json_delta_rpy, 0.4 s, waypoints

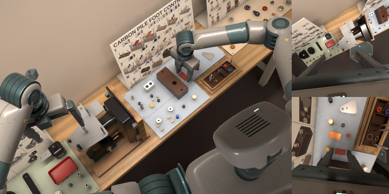R 599 -63 12, 0 0 -100, -92 -40 0, 55. L 361 451 400, 0 0 -100, 0 -100 0, 128. Base. Camera -54 238 1260, 44 -7 -90, -33 -94 -9

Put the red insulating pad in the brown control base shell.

{"right": {"position": {"x": -0.7, "y": 1.6, "z": 1.0}, "rotation": {"roll": 0.1, "pitch": -0.1, "yaw": 0.0}}, "left": {"position": {"x": 1.0, "y": 0.7, "z": -0.7}, "rotation": {"roll": 0.1, "pitch": 0.0, "yaw": 0.0}}, "base": {"forward": 0.4, "left": 0.1, "turn_left": 0.0}}
